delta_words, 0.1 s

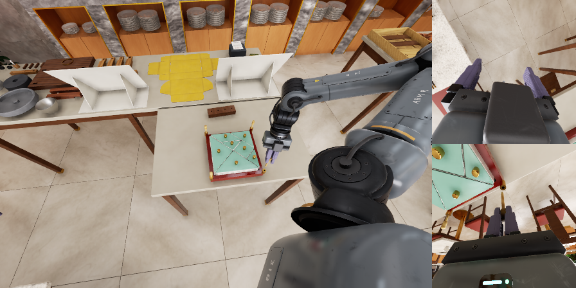R 224 613 301, -6 93 -37, 99 0 -17, 11. L -647 490 28, -44 87 24, 48 0 88, 94. Base. Head -61 58. Camera 773, 0 85 52, 100 0 0

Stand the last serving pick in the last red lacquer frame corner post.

R right 2 down 15 near 6 ccw 2 close 11 L up 1 B500500500
